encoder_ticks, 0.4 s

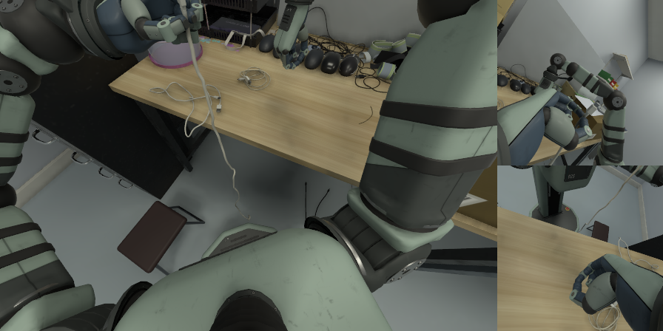R joints 154 7 -6 73 -18 -91 -90, 477 -283 885, -3 -51 -86, -23 84 -49, 0, tips 14 34 90, 16 43 92, 5 37 58, -9 34 52. L joints 94 35 124 102 22 -43 15, 346 -39 1047, -83 -55 2, -55 83 -4, 0, tips 14 -31 91, 16 -43 92, 5 -37 53, -8 -37 47. Torso joints 418. Camera 115 -22 1133, 45 -16 -88, -33 -94 0
3805,2132,1985,2881,1842,1018,1025,0,14,34,90,16,43,92,5,37,58,-9,34,52,3117,2452,3454,3210,2294,1554,2218,0,14,-31,91,16,-43,92,5,-37,53,-8,-37,47,418

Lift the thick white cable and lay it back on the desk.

3805,2132,1985,2881,1842,1018,1025,0,15,35,90,16,42,91,5,37,58,-9,34,53,3229,2392,3485,3093,2306,1598,2334,0,15,-39,86,18,-35,87,5,-38,53,-8,-37,47,418
